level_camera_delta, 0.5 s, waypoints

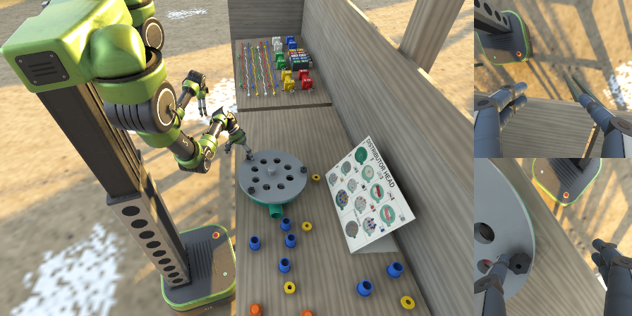R -56 946 939, 1 100 1, -87 1 49, 126, tips 0 -76 145, 12 68 147, -12 68 147. L -248 850 1217, 0 100 0, -5 0 100, 79, tips 0 49 145, 12 -47 147, -12 -48 147. Base. Camera 1888, -5 72 69, 100 7 0

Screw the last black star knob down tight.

R546503487499431500479t500502501i500478499m500478499 L500500501500500500501t500500500i500500500m500500500 B500500500
